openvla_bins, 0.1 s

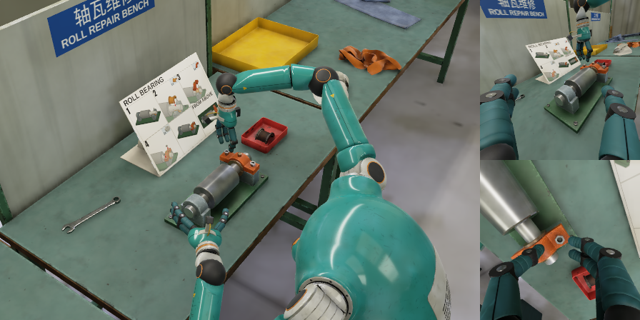R -44 -60 1799, -2 76 65, -44 -59 68, 37, tips 0 -33 146, 12 21 147, -12 21 147. L -112 144 1475, -18 -58 79, 96 9 28, 126, tips 0 75 145, 12 -74 147, -12 -74 147. Base. Camera 1258, 2 -76 -65

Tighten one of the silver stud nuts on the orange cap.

128 128 128 128 128 128 46 128 132 128 128 128 128 128 128 128 128 128 128 128 128 128 255 128 128 128 128 128 128 128 128 128 128 128 128
